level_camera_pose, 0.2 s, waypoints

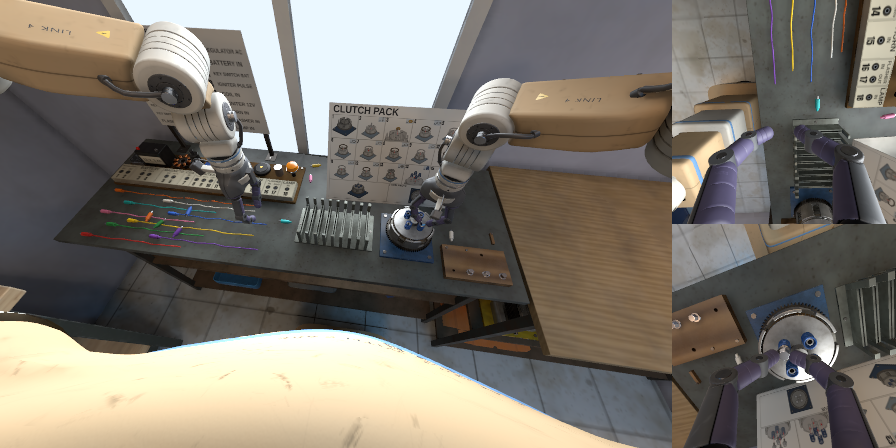R 236 498 326, 0 100 0, -88 0 48, 11, tips 0 -13 145, 0 14 146. L -196 435 316, 0 100 0, 14 0 99, 23, tips 0 20 146, 0 -20 147. Base. Head 8 57. Camera 1427, 0 84 54, 100 0 0
R559624332500600500412500548011t500500500i500500500 L451609329500600500514500599023t500500500i500500500 B500500500 E500500

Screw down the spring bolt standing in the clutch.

R559625332500600500410500457012t500499500i500501500 E503500
